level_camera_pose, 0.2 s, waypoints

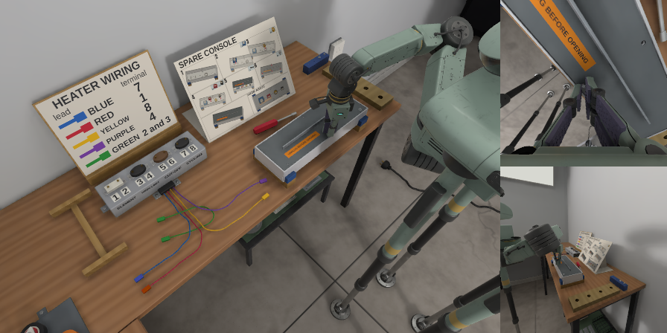R 248 855 763, 0 100 0, -6 0 100, 5. Base. Camera 960, -2 81 59, 100 2 0
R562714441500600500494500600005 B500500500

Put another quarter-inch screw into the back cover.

R562714440500600500545500589000
